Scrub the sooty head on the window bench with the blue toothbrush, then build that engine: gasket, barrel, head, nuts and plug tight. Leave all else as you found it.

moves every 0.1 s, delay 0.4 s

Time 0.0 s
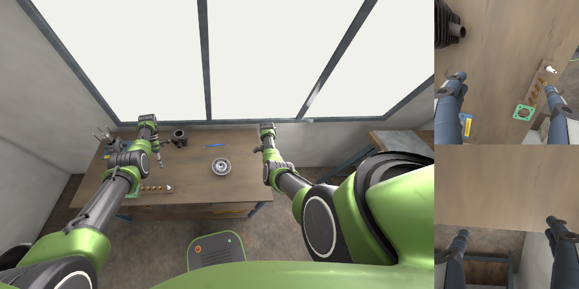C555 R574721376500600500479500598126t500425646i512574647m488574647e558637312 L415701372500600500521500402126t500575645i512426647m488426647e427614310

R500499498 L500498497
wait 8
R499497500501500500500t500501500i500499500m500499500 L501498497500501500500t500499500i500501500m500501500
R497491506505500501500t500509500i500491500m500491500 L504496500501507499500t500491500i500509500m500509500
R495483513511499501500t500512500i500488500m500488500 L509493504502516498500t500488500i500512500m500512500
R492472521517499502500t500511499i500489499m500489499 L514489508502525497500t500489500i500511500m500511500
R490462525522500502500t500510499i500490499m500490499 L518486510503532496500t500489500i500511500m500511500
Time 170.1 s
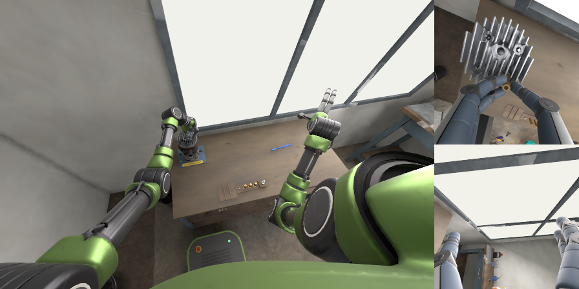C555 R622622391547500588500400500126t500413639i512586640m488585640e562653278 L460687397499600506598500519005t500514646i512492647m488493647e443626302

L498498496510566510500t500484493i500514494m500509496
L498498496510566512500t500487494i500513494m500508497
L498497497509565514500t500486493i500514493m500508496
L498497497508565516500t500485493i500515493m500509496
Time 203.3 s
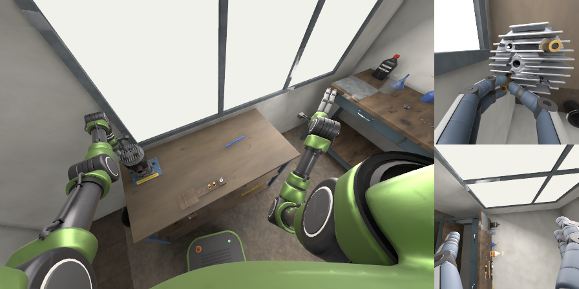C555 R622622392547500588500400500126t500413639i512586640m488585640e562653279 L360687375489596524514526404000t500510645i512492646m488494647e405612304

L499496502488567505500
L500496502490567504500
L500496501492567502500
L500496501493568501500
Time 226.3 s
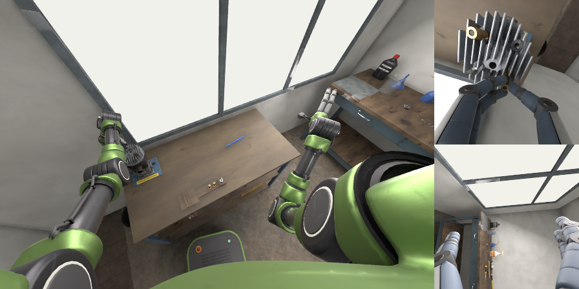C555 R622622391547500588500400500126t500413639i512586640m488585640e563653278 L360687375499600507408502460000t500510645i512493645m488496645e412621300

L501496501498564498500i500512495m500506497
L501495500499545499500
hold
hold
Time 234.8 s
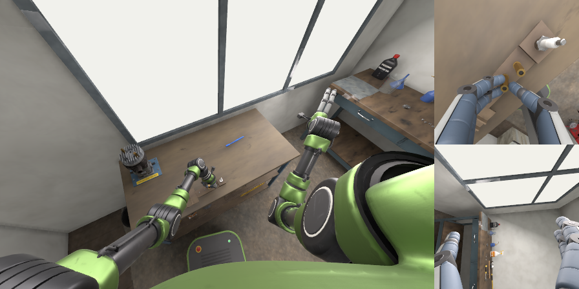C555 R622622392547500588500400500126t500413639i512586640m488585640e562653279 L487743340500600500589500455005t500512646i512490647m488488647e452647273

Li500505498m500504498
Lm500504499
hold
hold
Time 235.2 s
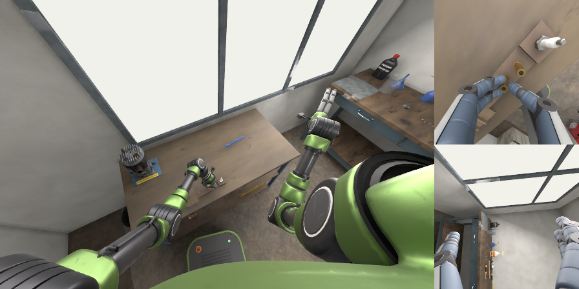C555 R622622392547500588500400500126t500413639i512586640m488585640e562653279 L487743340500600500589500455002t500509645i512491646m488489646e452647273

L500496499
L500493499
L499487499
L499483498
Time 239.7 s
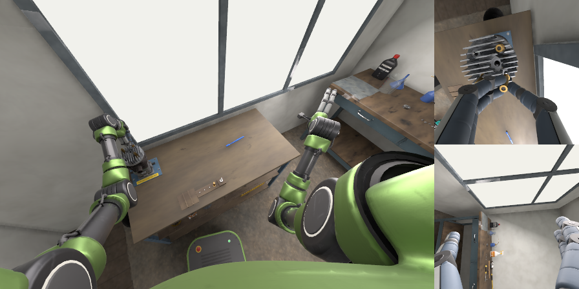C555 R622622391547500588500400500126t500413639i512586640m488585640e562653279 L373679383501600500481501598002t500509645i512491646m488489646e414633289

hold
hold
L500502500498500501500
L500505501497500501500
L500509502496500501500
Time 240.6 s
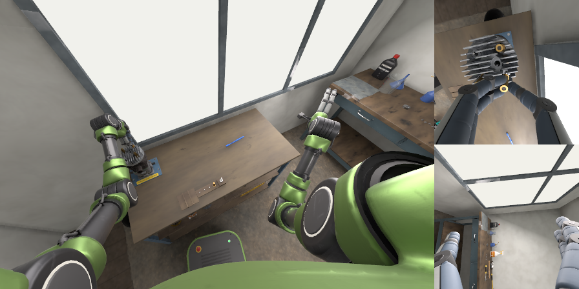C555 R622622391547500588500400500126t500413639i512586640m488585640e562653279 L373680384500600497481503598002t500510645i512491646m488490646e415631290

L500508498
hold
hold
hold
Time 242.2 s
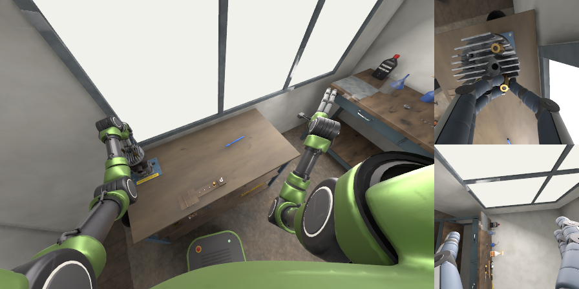C555 R622622391547500588500400500126t500413639i512586640m488585640e562653279 L373686384499600494481506598014t500516645i512485646m488484646e415630291

hold
L500500498501500500500
L500501498502500500500
L500501497504500499500
L500501497505500499500
hold
L501501498502500500500
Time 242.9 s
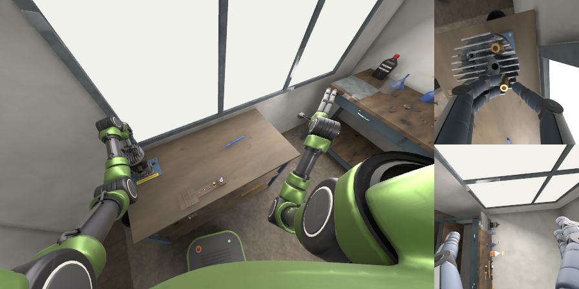C555 R622622391547500588500400500126t500413639i512586640m488585640e562653278 L373687384499600495481505598018t500518645i512483646m488483646e415631291

hold
hold
L500499499
hold
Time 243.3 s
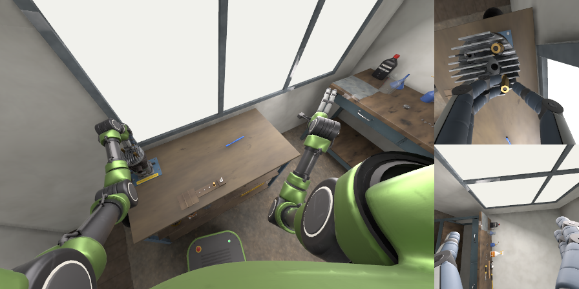C555 R622622391547500588500400500126t500413639i512586640m488585640e562653279 L373687384500600499481501598018t500518645i512483646m488483646e415633289

L500499498500502500500t500495500i500505500m500504501
L500499498501504500500
L500499498501507500500t500495500i500505500m500504500
L500499499501508500500t500495500i500505500m500506500
L500499499500519500500t500495500i500505500m500506500
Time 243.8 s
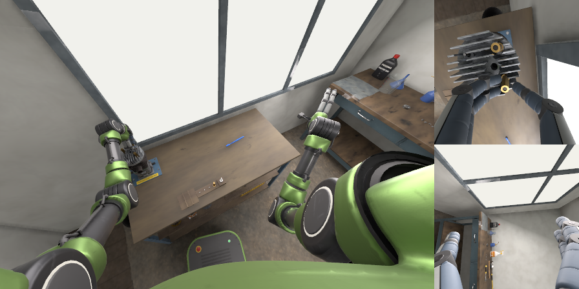C555 R622622391547500588500400500126t500413639i512586640m488585640e562653278 L374687384500600500482500598017t500518645i512483646m488483646e415633288

L501499498501538501500t500500499i500505500m500505500
L501499498501555502500t500501500i500500499m500506500
L501499498503564503500t500494497i500503498m500503498
L501499498504567504500t500487495i500506497m500505497
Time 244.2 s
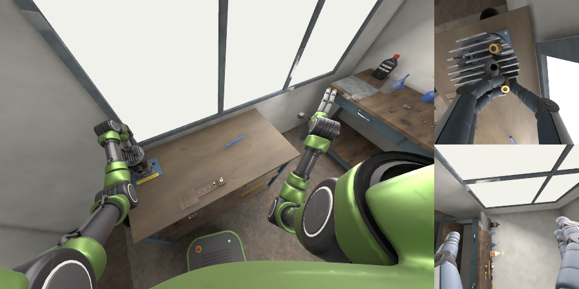C555 R622622391547500588500400500126t500413639i512586640m488585640e562653279 L373687384500600501490499599006t500512646i512489647m488489647e414633288

L501499498504567505500t500484493i500509496m500507495
L501498497504567507500
L500498497505567509500t500487494i500510496m500507497
L500498497505566511500
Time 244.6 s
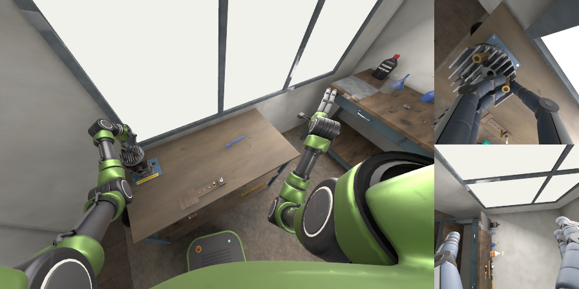C555 R622622391547500588500400500126t500413639i512586640m488585640e562653279 L374687383497600502552499586003t500512645i512491646m488493647e408627292

L500498497504566513500
L499498497503566516500
L499498497502566517500
L499497498500565517500
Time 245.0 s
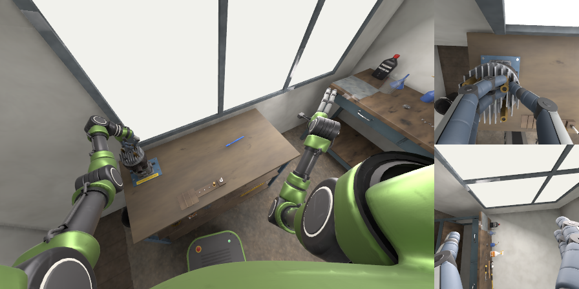C555 R622622391547500588500400500126t500413639i512586640m488585640e562653278 L374688383494599511598504522001t500510645i512491646m488493645e403616299

L498497498497565517500
L498497499495565517500
L498497500493565517500
L498497501491565515500
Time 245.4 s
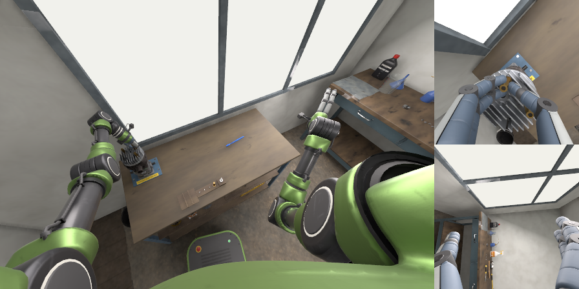C555 R622622391547500588500400500126t500413639i512586640m488585640e562653279 L374688382490597524576523439000t500509644i512491646m488493646e406612304

L498497501489565514500
L499496502487566512500
L499496502487566510500
L499496503487567509500
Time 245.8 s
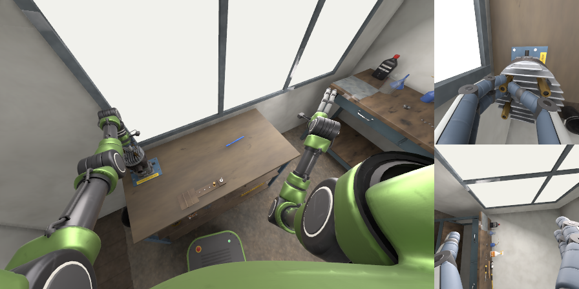C555 R622622391547500588500400500126t500413639i512586640m488585640e562653279 L374688382491597524506525403000t500509644i512491646m488493646e411611307

L500496502488567507500
L500496502489568506500
L500496502491568504500
L501496501493568502500
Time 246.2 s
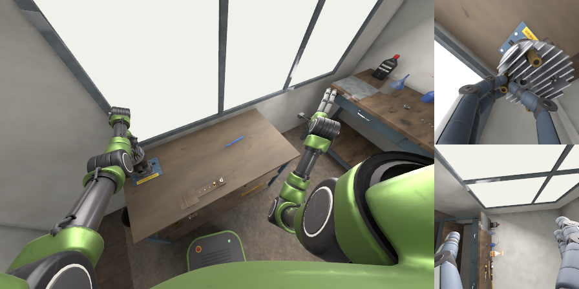C555 R622622391547500588500400500126t500413639i512586640m488585640e563653278 L374688382496599516440510421000t500510645i512492646m488493646e416614307

L501496501494567501500
L501496501496568500500
L501496501497568499500
L501496500499555499500
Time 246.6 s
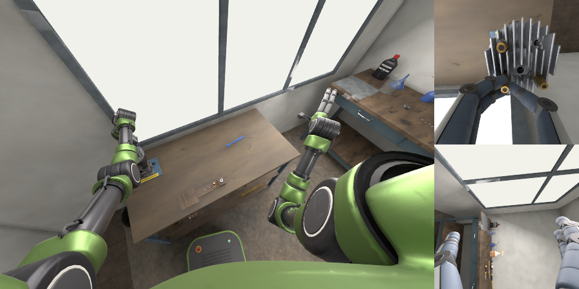C555 R622622391547500588500400500126t500413639i512586640m488585640e563653278 L373688382500600504401501489000t500510645i512493646m488494646e420625299

L501496500500533500500
L500496499501514500500
Lm500505498
hold
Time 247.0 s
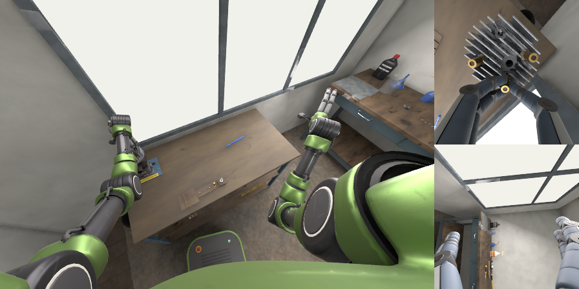C555 R622622391547500588500400500126t500413639i512586640m488585640e563653278 L374688383502600495429505570000t500511645i512493646m488494645e418630292

hold
L501496499501495501500t500493497i500504498m500502499
L501496499501488501500t500501500i500501500m500501500
L500496498502474502500t500502500i500498500m500499500
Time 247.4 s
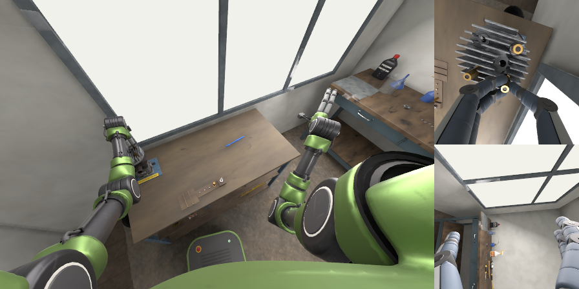C555 R622622391547500588500400500126t500413639i512586640m488585640e562653278 L373688383502600495438505578000t500511645i512493646m488494646e417631291

L500496498503460503500t500502500i500497500m500497500
L500496498504446503500t500503500i500496500m500496500
L500498498505438503500t500506499i500491500m500491499
L499498498507434502500t500506499i500492500m500491500
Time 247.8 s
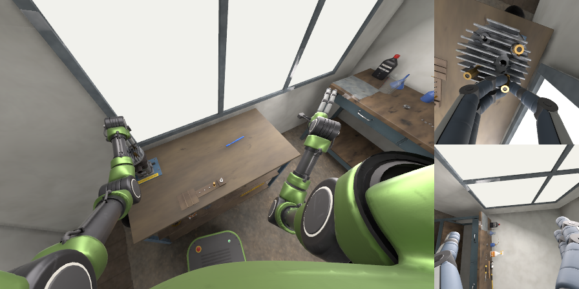C555 R622622391547500588500400500126t500413639i512586640m488585640e562653278 L374687383502600496428504569003t500513645i512492646m488493646e418631292

L499498498508434502500
L500497497509434500500t500501501
L500497496510434498500t500499501i500499501
L500497496512433496500
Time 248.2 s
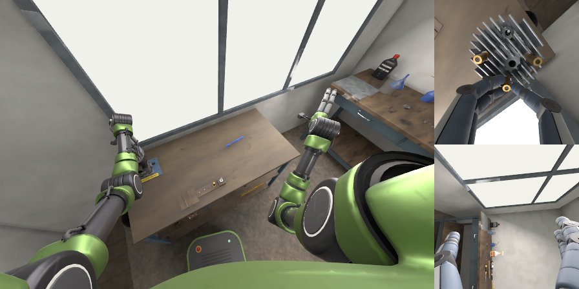C555 R622622391547500588500400500126t500413639i512586640m488585640e562653279 L373687383500600502400500507017t500519645i512485646m488485646e419626298

L500497496513433495500
L501496496513434493500
L501497496513435491500
L501497496512435489500
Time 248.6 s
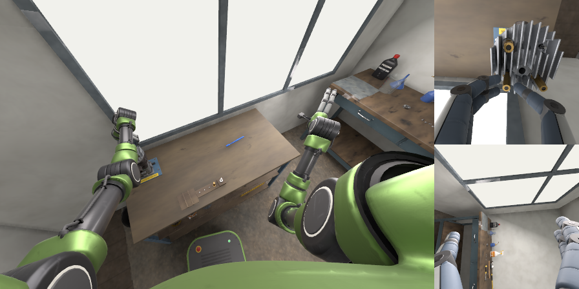C555 R622622391547500588500400500126t500413639i512586640m488585640e562653278 L374686383496599512419504441021t500520646i512482647m488482646e417617305

L500497497511435487500
L501498498509436485500
L501499498507436484500
L501499499504436483500
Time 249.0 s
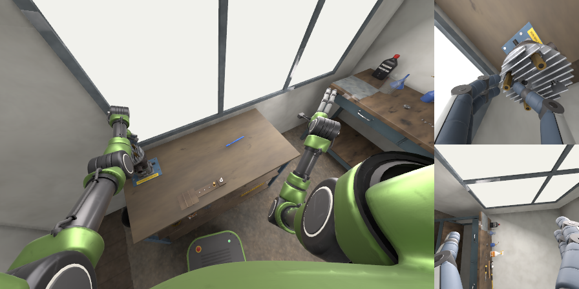C555 R622622391547500588500400500126t500413639i512586640m488585640e562653278 L374686382490597524497524403020t500519646i512482647m488482646e412612307

L500500499502435483500
L500500500499435483500
L500500500498435483500
L500500500497434485500
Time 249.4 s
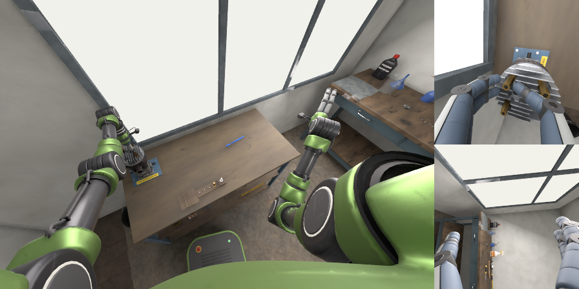C555 R622622391547500588500400500126t500413639i512586640m488585640e562653278 L374686382488596525562527426020t500519646i512482647m488482646e407612304

L500500499496434486500
L501501499496434488500
L501501500496434491500
L501501500497433493500
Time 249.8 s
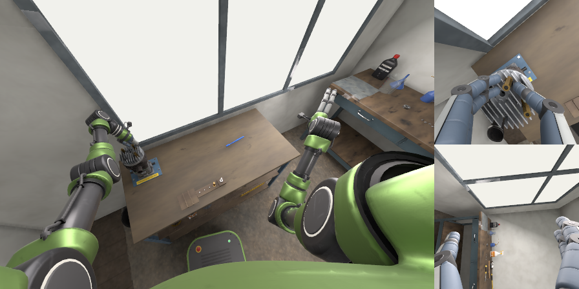C555 R622622391547500588500400500126t500413639i512586640m488585640e562653278 L374686383491598515599510494020t500519646i512482647m488482646e404615300

L501500500498433495500
L500500499498433496500
L500499499499436497500
L500499500500450499500
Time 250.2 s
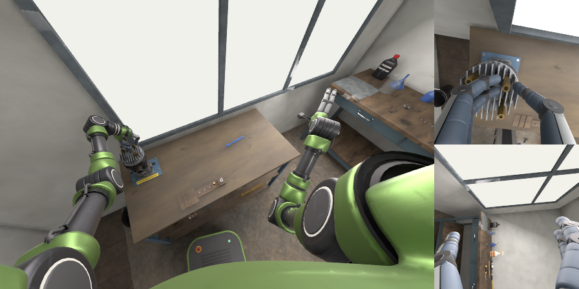C555 R622622391547500588500400500126t500413639i512586640m488585640e562653279 L374687383497600504573500568020t500519646i512482647m488482646e407625293

L501500501500467500500
L500500500500483500500
hold
hold
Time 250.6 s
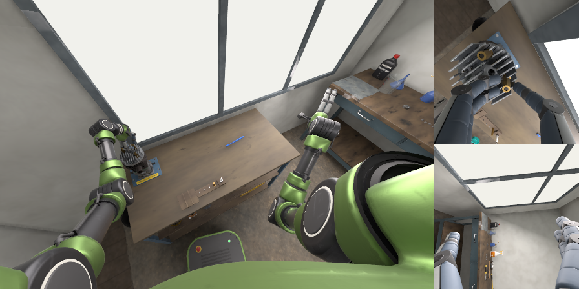C555 R622622391547500588500400500126t500413639i512586640m488585640e562653279 L373687383500600500503500600020t500519646i512482647m488482646e414633288

hold
hold
L501499498500503500500t500494500i500506500m500504501
L501499498500506500500
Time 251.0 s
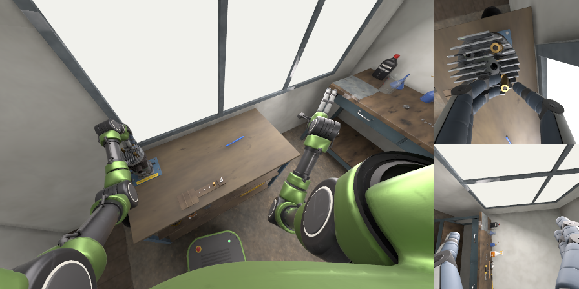C555 R622622391547500588500400500126t500413639i512586640m488585640e562653279 L373687384500600500481500598020t500519646i512482647m488482646e415633288

L500499498500508500500t500494500i500506500m500504501
L500499499501512500500t500494500i500506500m500506500
L501499498501528501500t500494500i500506500m500506500
L501500498501547501500t500500499i500501499m500507499
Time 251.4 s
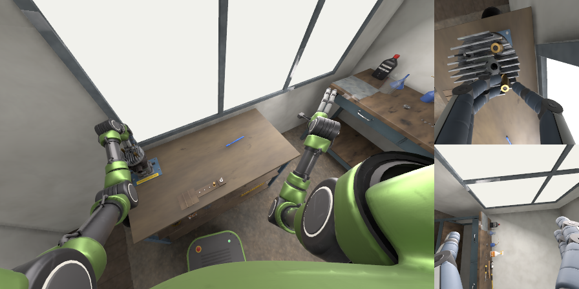C555 R622622391547500588500400500126t500413639i512586640m488585640e562653279 L374687384500600500484500599013t500515646i512486647m488484647e415633288

L501500498502561502500m500506499
L501499498503566503500t500494498i500505498m500502499
L501498498504567505500t500488497i500508498m500504498
L501498498505567506500t500484494i500511496m500507496
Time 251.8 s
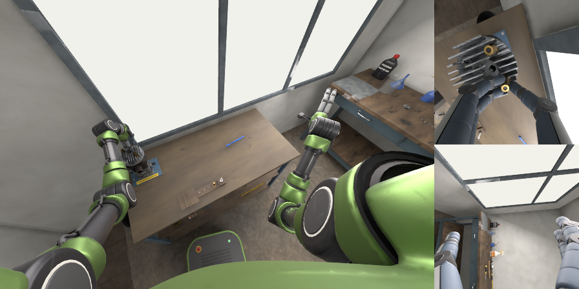C555 R622622391547500588500400500126t500413639i512586640m488585640e562653279 L374687383499600500524500597005t500513646i512489647m488492647e413632289

L501498497505567508500t500485493i500511495m500509495
L500498497505566510500i500511495m500509496
L500498497504566513500
L500498497504566515500t500487494
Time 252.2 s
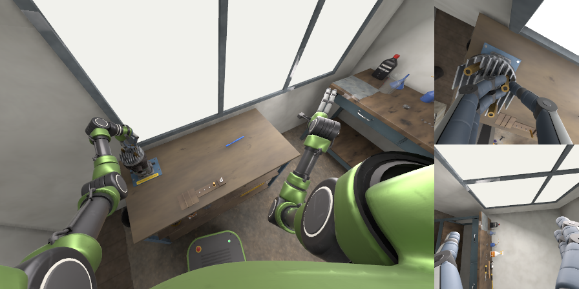C555 R622622391547500588500400500126t500413639i512586640m488585640e562653278 L374687383495600507587501550001t500510646i512491647m488493646e406623295

L499498497502566516500m500508497
L499497498501566517500
L499497498498565517500
L498497499496565517500
